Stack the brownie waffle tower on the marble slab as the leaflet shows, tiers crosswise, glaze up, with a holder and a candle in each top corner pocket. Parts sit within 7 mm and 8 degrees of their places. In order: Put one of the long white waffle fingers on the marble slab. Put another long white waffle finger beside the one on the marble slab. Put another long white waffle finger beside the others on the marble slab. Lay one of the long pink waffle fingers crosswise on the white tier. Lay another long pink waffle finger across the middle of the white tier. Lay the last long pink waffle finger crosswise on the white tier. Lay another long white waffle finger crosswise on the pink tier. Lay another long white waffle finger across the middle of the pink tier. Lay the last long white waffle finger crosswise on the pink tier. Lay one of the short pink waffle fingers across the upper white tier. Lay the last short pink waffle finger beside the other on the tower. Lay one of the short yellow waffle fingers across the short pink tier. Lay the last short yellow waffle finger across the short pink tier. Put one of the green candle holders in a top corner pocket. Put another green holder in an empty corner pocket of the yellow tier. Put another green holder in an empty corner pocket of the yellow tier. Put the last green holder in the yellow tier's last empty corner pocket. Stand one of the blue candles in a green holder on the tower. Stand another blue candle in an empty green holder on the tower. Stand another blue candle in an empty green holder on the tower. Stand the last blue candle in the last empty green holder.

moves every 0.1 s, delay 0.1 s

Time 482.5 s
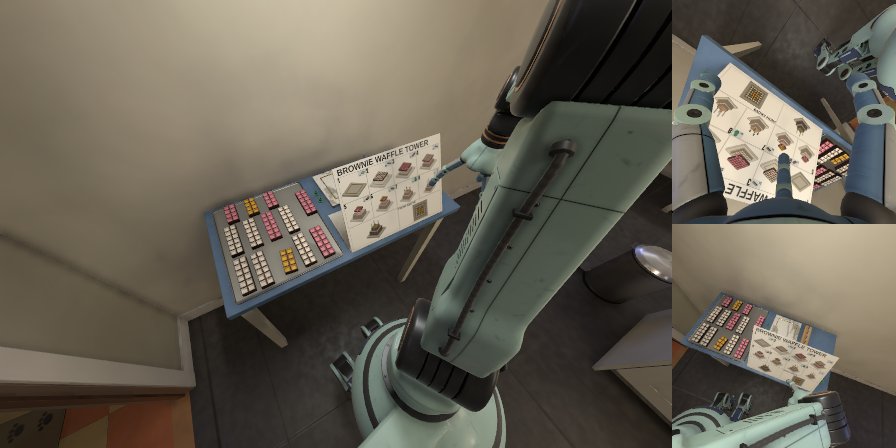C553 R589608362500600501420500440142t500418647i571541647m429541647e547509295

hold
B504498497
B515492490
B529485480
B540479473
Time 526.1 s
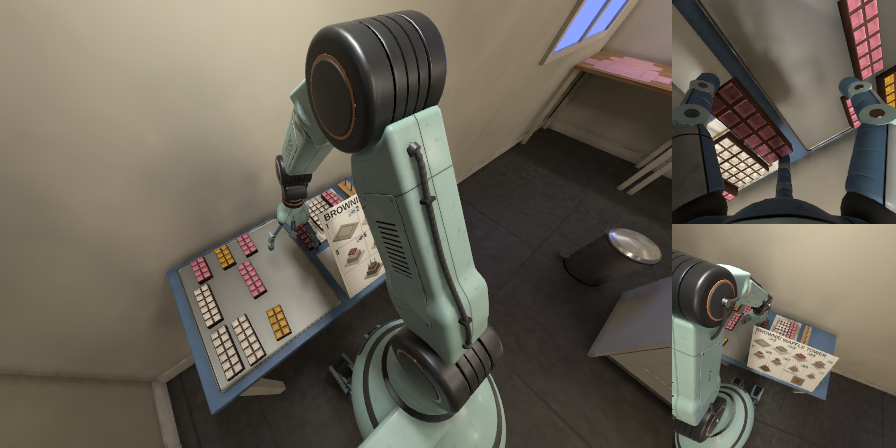C553 R468649352486598488409491540142t500417646i564537647m430541647e510523311

R526501557
R525502553
R520506542501501500500
R513510528t500503501i499499500m501498500
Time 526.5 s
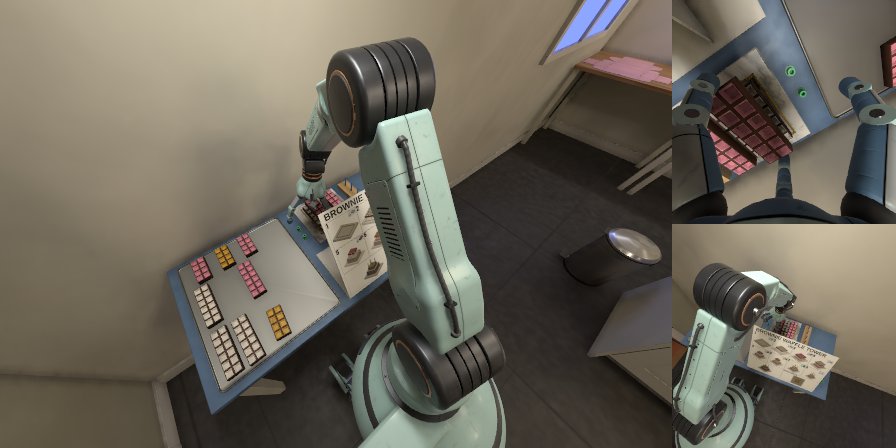C553 R479649377485598488409491540142t500417646i564537647m430541647e514531323

R506507514
hold
hold
hold
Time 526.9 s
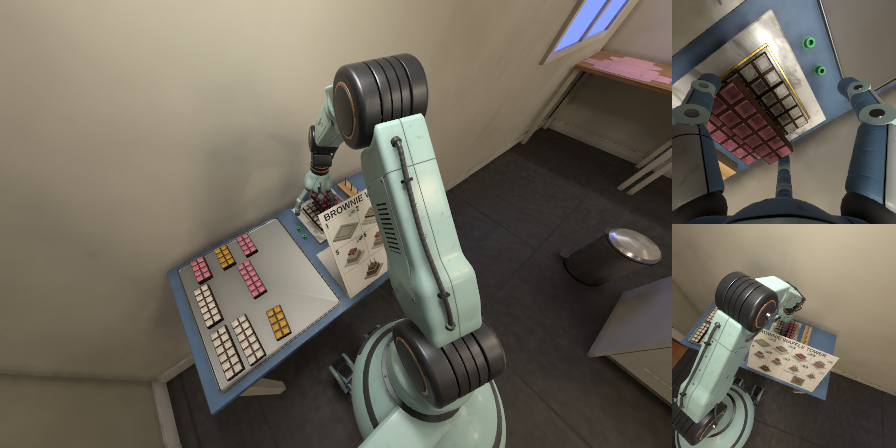C553 R482652385485598489409491540141t500419647i563536648m430541646e515535328

R499506499
R499511498500499500500
R500512499
R501510501
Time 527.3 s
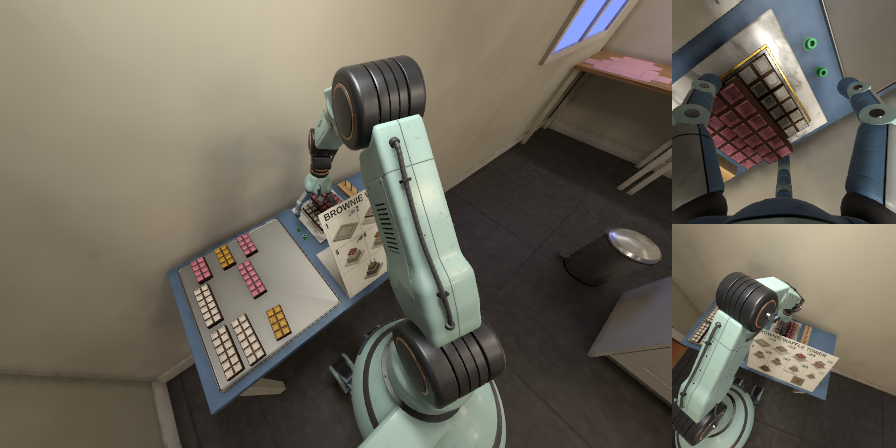C553 R482654385485598489409491540141t500419647i563536648m430541646e514536329

R502507502
R502505501
hold
R500501500
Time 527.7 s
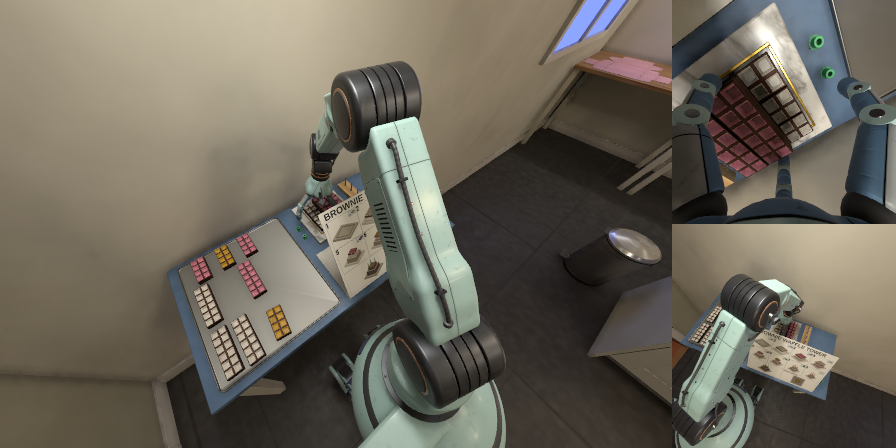C553 R483658385485598489409491539141t500419647i563536648m430541646e514538331

Rt500502501m503498501
hold
Rm502499501
Rt500501500m500499500
Rt500499500i501501500m498501500
Rt500496498i503502500m496502498
Rt500494497i505503500m495502497
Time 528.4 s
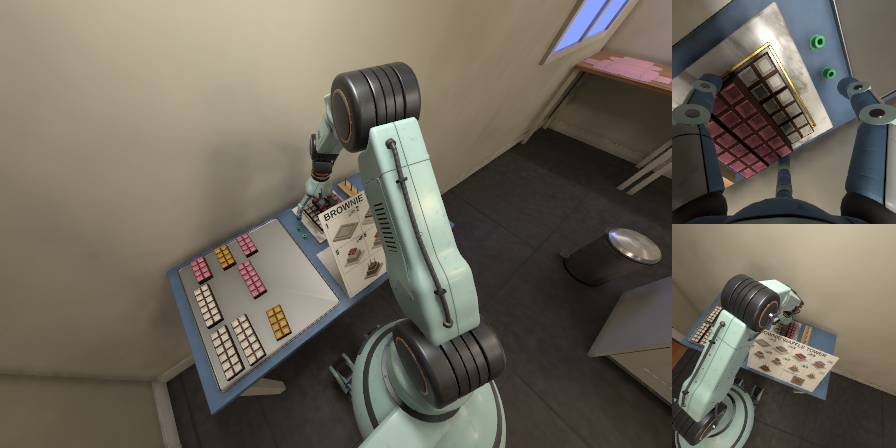C553 R483658385485598489409491539141t500419647i563536648m430541646e514538331

Rt500492495i511507496m493503495
Rt500496498i510506496m496502498
hold
hold
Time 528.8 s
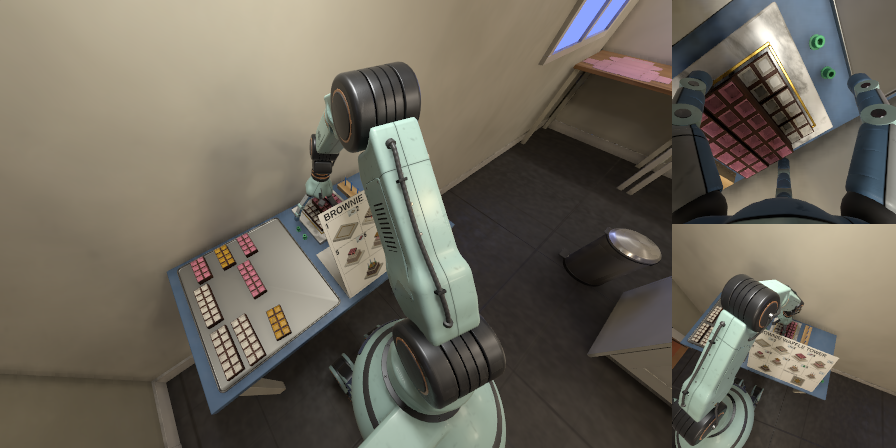C553 R483658385485598489409491539142t500411643i573542645m424544643e514538331

hold
hold
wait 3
R499487499500501499500
R496476495501505498500
